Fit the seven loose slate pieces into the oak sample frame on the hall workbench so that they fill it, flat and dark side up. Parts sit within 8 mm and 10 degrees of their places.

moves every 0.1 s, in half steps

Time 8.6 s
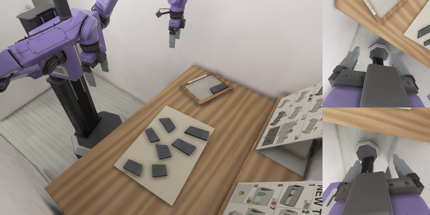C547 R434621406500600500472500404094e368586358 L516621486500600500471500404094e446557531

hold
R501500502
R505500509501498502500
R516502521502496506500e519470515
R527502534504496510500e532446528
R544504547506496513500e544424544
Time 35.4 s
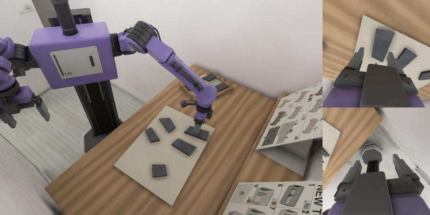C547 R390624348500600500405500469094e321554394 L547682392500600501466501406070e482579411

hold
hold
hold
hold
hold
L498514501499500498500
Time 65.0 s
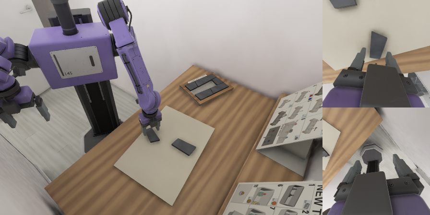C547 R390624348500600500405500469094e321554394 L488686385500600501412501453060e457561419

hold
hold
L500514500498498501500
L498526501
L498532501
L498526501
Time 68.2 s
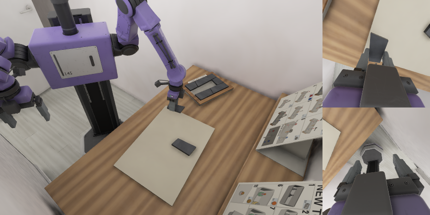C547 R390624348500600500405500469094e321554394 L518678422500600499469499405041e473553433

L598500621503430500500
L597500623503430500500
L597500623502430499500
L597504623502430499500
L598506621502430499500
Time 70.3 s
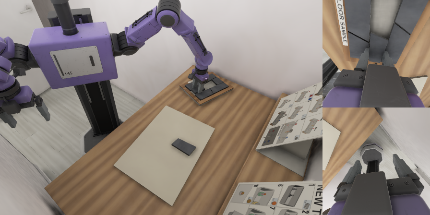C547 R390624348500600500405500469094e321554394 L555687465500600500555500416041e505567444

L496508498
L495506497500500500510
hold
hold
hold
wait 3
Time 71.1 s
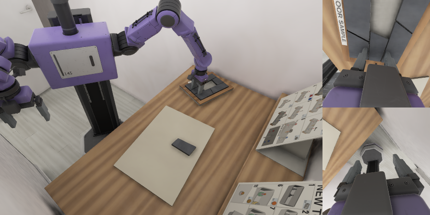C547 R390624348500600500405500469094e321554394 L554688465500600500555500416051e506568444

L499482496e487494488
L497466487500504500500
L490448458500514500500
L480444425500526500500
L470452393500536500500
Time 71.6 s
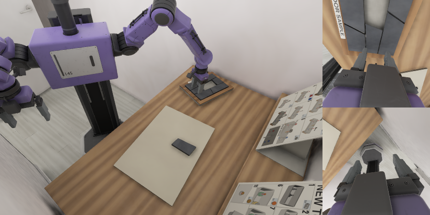C547 R390624348500600500405500469094e321554394 L553682460500600500550500413051e500564440

L465464374500542500519
L462478366500546500500
L461488361500546500500
L461494358500548500500e445500450
L461496358500548500500e449504451
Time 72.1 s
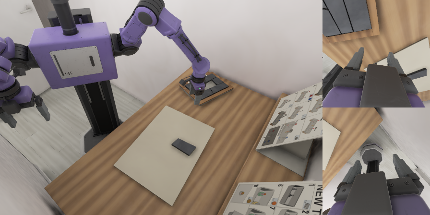C547 R390624348500600500405500469094e321554394 L545677433501600500520500402070e488561431

L461498358500548500500e454508453
L461500358498548501500e459512456
L460500357498548501500
L460500357498548501500
L460502357498548501500
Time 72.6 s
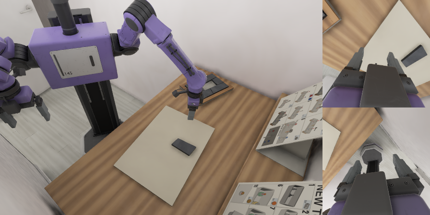C547 R390624348500600500405500469094e321554394 L537677406500600500488500401070e479563422

L461504358498548501500
L461508358498548501500
L461512361500546500500
L462522366499544498500
L464532377499540498500
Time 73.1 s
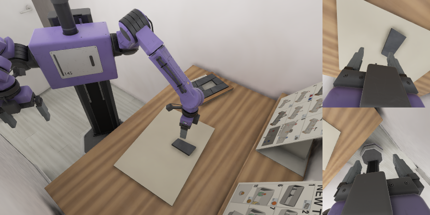C547 R390624348500600500405500469094e321554394 L529679379500600501458501409070e475570415

L474540406497532500500
L482542436498522501500e502546469
L492534467e503532479
Le501518489
L499508496
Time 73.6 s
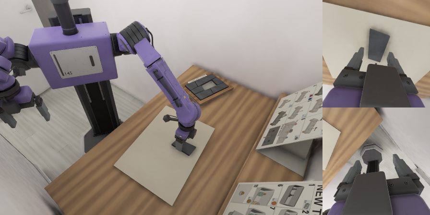C547 R390624348500600500405500469094e321554394 L526686369500600500447500415070e475578409

hold
hold
hold
L498514501
L497526503
L497530503
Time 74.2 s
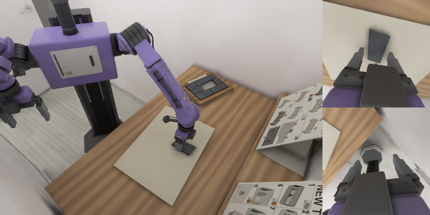C547 R390624348500600500405500469094e321554394 L526688369500600500447500415070e476578409

L498524501
L500514500
hold
L500502500
L500500500500502500460
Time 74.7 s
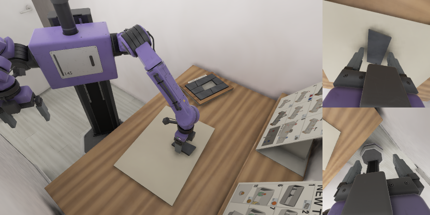C547 R390624348500600500405500469094e321554394 L526690369500600500447500415068e476580408

L500500500500502500460
L500500500500500500460
L500500500500500500490
L500500500500500500490
L500500500500500500490
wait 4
L500480503
L502458509500498500500
L516440537500490500500
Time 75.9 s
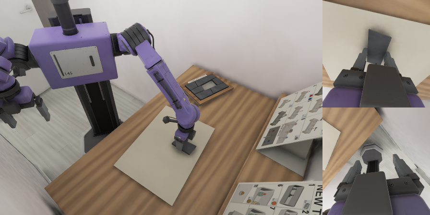C547 R390624348500600500405500469094e321554394 L526687369500600500447500415051e476579409

L529434570502480499500
L544444605500470500500
L551458625500462500500
L557474639500458500500e523460544
L558486643500456500500
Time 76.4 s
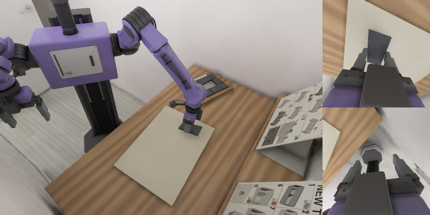C547 R390624348500600500405500469094e321554394 L534679387500600500463500407051e478569417

L560494644502458499500
L557496644502458499500
L558498646502458499500
L558498646501456502500
L560500644500456500500
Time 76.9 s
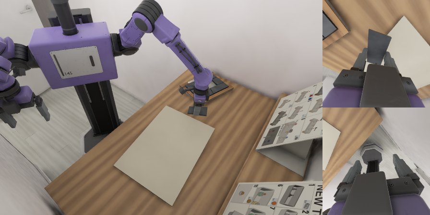C547 R390624348500600500405500469094e321554394 L546678414500600500491500400051e486565425

L560500644500456500500e554502543
L560500644502456499500
L560498644502458499500
L560498644502458499500
L558500646500458500500
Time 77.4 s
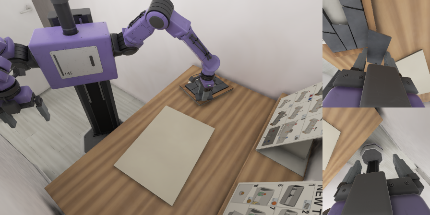C547 R390624348500600500405500469094e321554394 L559678444500600500523500403051e497565434

L558502646500456500500
L558506646500456500500
L559510640502458499500
L555516633502462499500
L544524608502470499500
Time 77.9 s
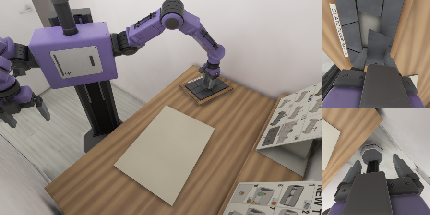C547 R390624348500600500405500469094e321554394 L571680471500600500549500413051e509570446

L532528579502478499500
L518524545502486499500
hold
hold
hold
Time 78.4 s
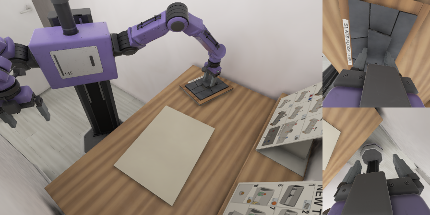C547 R390624348500600500405500469094e321554394 L574683479500600500556500417051e515575452

hold
hold
L499504498
L497510497
L496516498
L497520500
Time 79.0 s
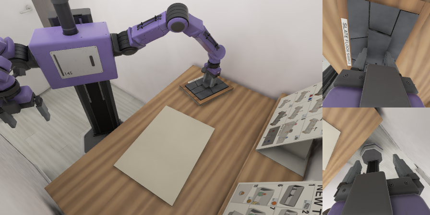C547 R390624348500600500405500469094e321554394 L574685478500600500556500417051e515576452

L497520500498502501500
L499516498
hold
L500506500500500500510
L500502500
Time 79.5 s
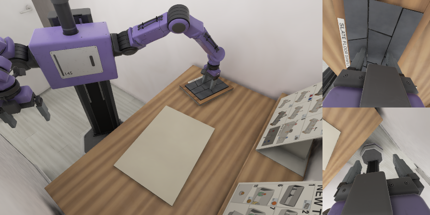C547 R390624348500600500405500469094e321554394 L574688478500600500555500416061e516577452

hold
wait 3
L500482500e494494490
L498462501
L494428500
L485402498
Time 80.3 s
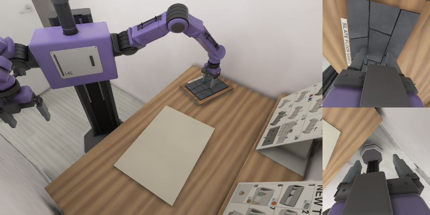C547 R390624348500600500405500469094e321554394 L574684478500600500555500417061e515575451

L468384496
L451380495500500500533
L432388495
L421402495
L424426495
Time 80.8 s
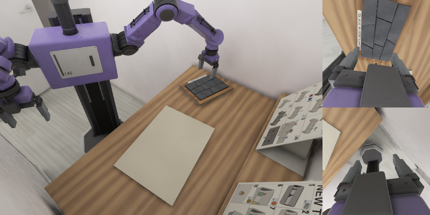C547 R390624348500600500405500469094e321554394 L566664478500600500555500416094e501561447

L435448496
L458472497
hold
hold
hold
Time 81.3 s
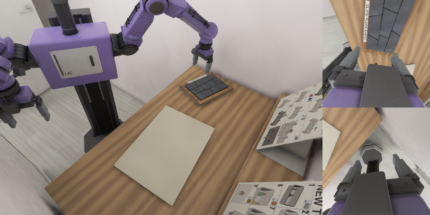C547 R390624348500600500405500469094e321554394 L556656477500600500555500416094e493556445

hold
hold
hold
hold
hold
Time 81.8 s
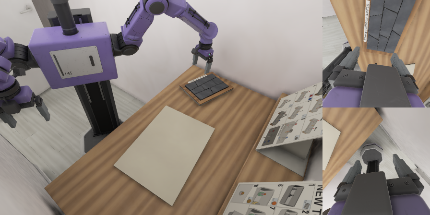C547 R390624348500600500405500469094e321554394 L556656477500600500555500416094e493556445

hold
hold
hold
hold
hold
